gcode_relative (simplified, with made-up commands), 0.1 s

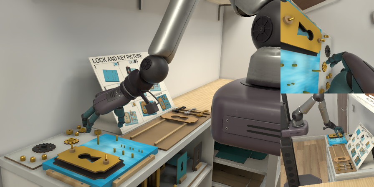R 513 0 79, 45 -34 -83, 61 79 1, 83, tips 15 -2 125, 23 97 126, 6 95 125, -10 40 66, -21 39 59. Base. Camera 7 582 346, 53 -82 -22, -84 -55 0

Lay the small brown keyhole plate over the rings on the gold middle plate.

G91 G1 X-4.8 Y-21.9 Z0.1 A1.4 B2.0 C2.6 S80.4
M100 (thumb) -0.1 2.4 0.0
M100 (middle) 0.0 -2.4 -0.3
M100 (ring) -1.0 0.0 -0.7
